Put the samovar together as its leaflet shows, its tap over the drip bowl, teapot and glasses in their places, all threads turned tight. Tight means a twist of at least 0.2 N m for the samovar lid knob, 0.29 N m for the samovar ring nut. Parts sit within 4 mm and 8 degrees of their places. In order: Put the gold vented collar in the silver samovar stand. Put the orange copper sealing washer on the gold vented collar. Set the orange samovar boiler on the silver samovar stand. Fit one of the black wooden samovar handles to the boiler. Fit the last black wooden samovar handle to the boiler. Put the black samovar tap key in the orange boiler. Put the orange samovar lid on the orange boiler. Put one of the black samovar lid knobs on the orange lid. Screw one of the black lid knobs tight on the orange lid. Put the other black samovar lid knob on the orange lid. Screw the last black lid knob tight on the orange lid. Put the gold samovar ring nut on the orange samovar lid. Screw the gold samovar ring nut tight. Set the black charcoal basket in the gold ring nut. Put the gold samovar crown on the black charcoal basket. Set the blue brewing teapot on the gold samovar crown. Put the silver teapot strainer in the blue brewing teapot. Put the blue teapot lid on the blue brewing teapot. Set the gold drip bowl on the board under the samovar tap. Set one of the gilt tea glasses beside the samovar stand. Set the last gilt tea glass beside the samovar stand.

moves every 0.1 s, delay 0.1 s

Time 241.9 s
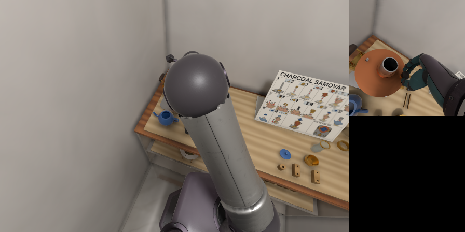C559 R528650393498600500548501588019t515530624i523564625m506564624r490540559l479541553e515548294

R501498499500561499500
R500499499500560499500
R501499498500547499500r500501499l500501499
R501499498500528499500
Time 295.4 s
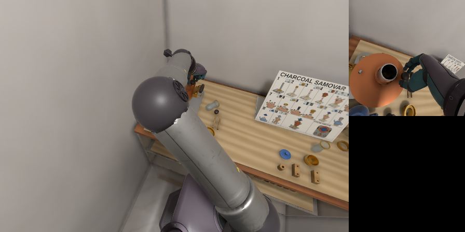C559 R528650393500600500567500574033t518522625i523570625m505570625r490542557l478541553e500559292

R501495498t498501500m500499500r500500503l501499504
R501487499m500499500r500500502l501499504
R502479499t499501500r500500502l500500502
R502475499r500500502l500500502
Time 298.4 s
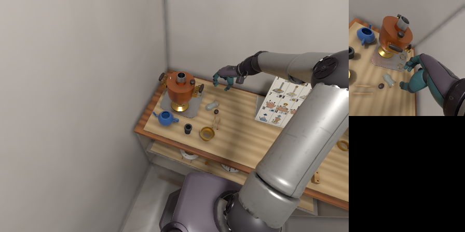C559 R565658391500600500418500557040t515519624i523574625m506574625r490540566l478539560e585554305

R506535485500457501500
R506537486500457500500
R504540488500457500500
R503542490500456500500
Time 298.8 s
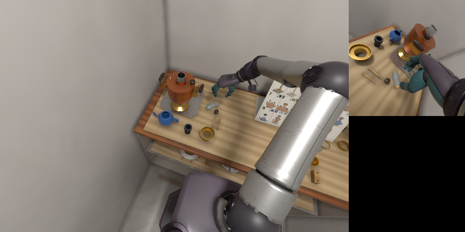C559 R567671386500600500400500510040t515519624i523574625m506574625r490540566l478539560e591568313

R502545491499458500500
R502546493499461500500
R501545494499467500500
R501540496500474500500
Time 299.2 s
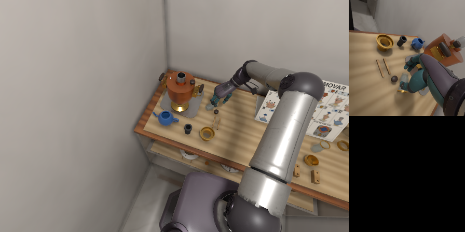C559 R568686383500600500407500462040t515519624i523574625m506574625r490540566l478539560e590584322

R501530497500482500500
R500517498
hold
hold
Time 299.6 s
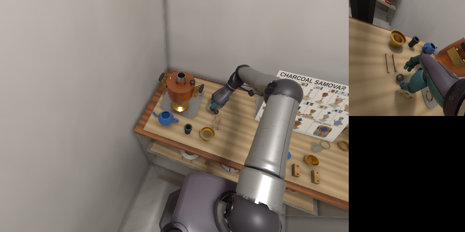C559 R568696383500600499417499444040t515519624i523574625m506574625r490540566l478539560e587596327

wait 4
R501504500501499500500
R500509501
R500515501
R500518500
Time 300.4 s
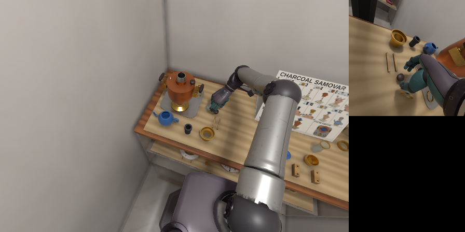C559 R568697383500600500417500444040t515519624i523574625m506574625r490540566l478539560e587598328

R501519499
R501515499
R501510499
R500504499
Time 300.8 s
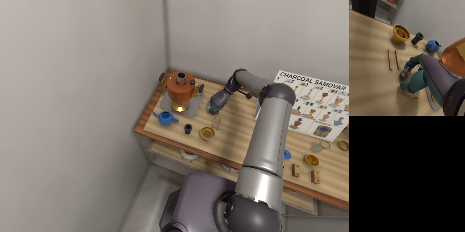C559 R568703383500600500417500444040t515519624i523574625m506574625r490540566l478539560e586603329

hold
hold
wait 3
Rt500506500i500495500m500495500
hold
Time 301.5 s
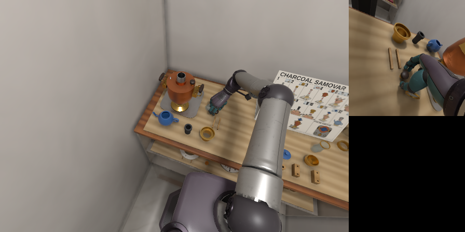C559 R568704383500600500417500444040t515519624i523574625m506574625r490540566l478539560e586604329

Rt500506500m500495500
Rt500505500i500495500m500495500
Rt500504500m500495500
Rt500504500i500495500m500495500
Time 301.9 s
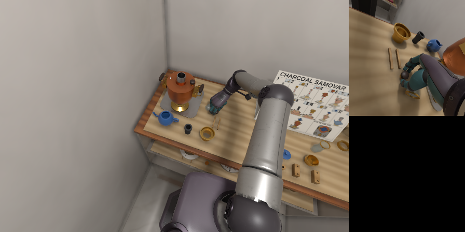C559 R568704383500600500417500444026t515527624i523568625m506568625r490540566l478539560e586604329

Rt500505500i500495500m500495500
Rt500499500i501500500m500494500
Rt501508498i500497499m500497498r500500499l500500499
Rt501516495i499493498m500494497r500500497l501500497
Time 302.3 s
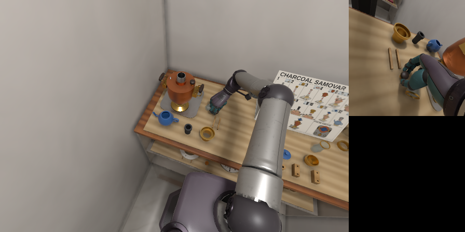C559 R568704383500600500417500444022t515527625i524565626m506563626r490540566l478539560e586603329

Rt501517495
Ri499493498r500500497
R500497499i499492498m500493497r500500497l501500497
R500492499
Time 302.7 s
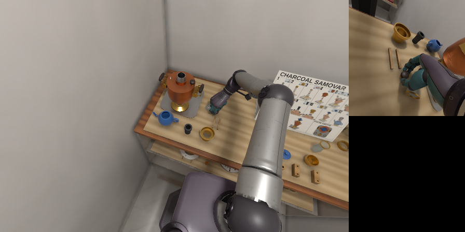C559 R568704383500600500417500444019t515530624i524565625m506564625r490540563l479539557e586604329

R501487499r500500497
R501485498r500500497l500500498
R501487498
R500492498t502515496r500501497l500500498
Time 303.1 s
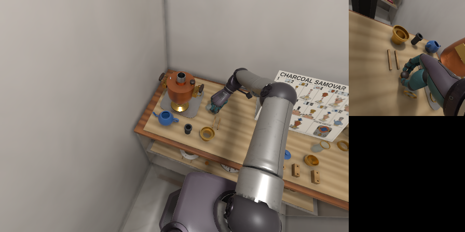C559 R568701383500600500417500444019t515530624i524565625m507564625r490540559l479539554e586601329

hold
hold
R500498499r499501499l500501499
hold
hold
